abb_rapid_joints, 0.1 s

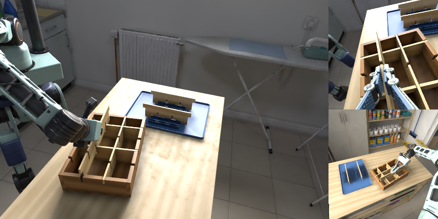R joints 26 70 47 67 -7 87 56, 513 112 121, -52 52 -68, 71 70 -1, 5. Torso joints 433. Base. Camera 1133 -161 699, -59 56 -59, 65 76 7
MoveAbsJ [26.3,69.9,46.6,66.6,-7.2,87.0,55.8], vmax, fine, tool0;
g_MoveTo 4.8;
Set_torso [433.3];
Set_base [0.0,0.0,0.0];

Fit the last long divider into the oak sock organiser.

MoveAbsJ [26.3,69.4,46.0,68.4,-7.9,84.5,55.5], vmax, fine, tool0;
g_MoveTo 0.0;
